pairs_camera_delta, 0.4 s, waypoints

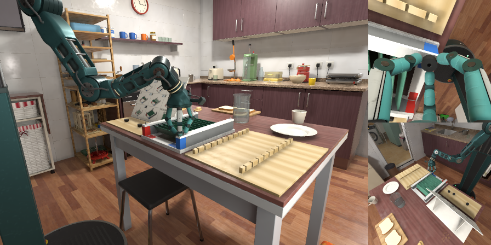R -16 31 784, 2 97 26, -85 15 -50, 30, tips 0 -23 152, 20 11 153, -20 12 153. Base. Camera 322, -2 -96 -26

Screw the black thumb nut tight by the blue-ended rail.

position x=+1 y=+0 z=-1 rotation rx=-1.1 ry=-50.7 rz=-14.0 grip=-8 thumb thumb_x=+0 thumb_y=+5 thumb_z=+0 index index_x=-5 index_y=-3 index_z=+0 middle middle_x=+5 middle_y=-3 middle_z=+0 | base forward=+0 left=+0 turn_left=+0.0
